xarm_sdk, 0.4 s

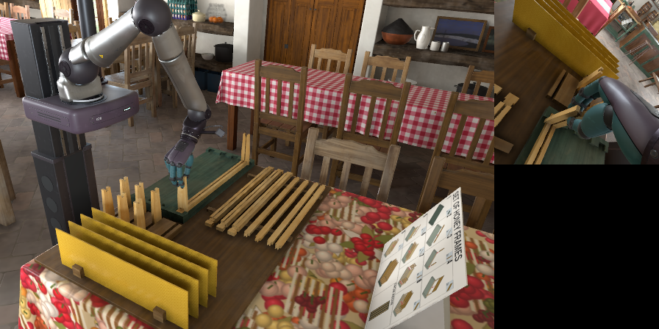R 406 56 903, -1 -3 -100, 1 -100 3, 9, tips 15 34 124, 24 57 126, 7 57 125, -10 42 56, -22 42 51. Base. Camera 1083 -804 1526, -41 79 -45, 88 48 5
arm.set_servo_cartesian([405.8, 56.2, 902.9, 178.2, 0.6, 0.8])
arm.set_gripper_position(75)
arm.move_thumb(15.0, 33.7, 124.3)
arm.move_index(23.7, 57.2, 125.6)
arm.move_middle(6.7, 57.2, 125.3)
arm.move_ring(-9.9, 42.1, 56.3)
arm.move_little(-21.9, 41.8, 51.1)
base.move(0.0, 0.0, 0.0)

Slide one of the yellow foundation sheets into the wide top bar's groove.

arm.set_servo_cartesian([407.2, 52.1, 949.2, 178.2, 0.6, 0.8])
arm.set_gripper_position(159)
arm.move_thumb(15.0, 30.6, 124.2)
arm.move_index(23.8, 62.3, 125.5)
arm.move_middle(6.6, 62.7, 125.4)
arm.move_ring(-9.9, 40.8, 62.5)
arm.move_little(-21.9, 41.1, 53.7)
base.move(-0.1, 0.1, 0.0)
